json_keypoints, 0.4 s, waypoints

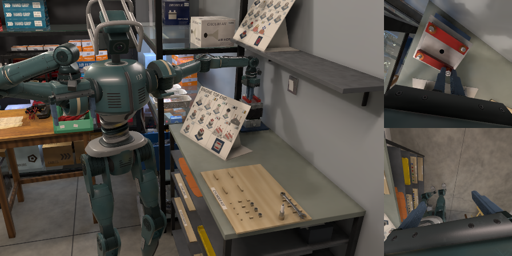R 360 -298 418, 0 0 -100, 0 -100 0, 110. L 50 813 205, 1 0 -100, 100 -4 1, 12. Base. Camera 1442 -601 842, -75 54 -40, 58 82 1
{"right": {"points": [359.7, -298.3, 537.7, 359.6, -233.3, 417.7, 359.5, -363.3, 417.7]}, "left": {"points": [48.2, 813.1, 324.8, 66.0, 812.4, 205.0, 33.6, 813.6, 204.6]}, "base": [0.0, 0.0, 0.000]}

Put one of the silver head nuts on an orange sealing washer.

{"left": {"points": [48.8, 813.8, 324.7, 58.9, 801.0, 204.9, 41.5, 824.8, 204.5]}}
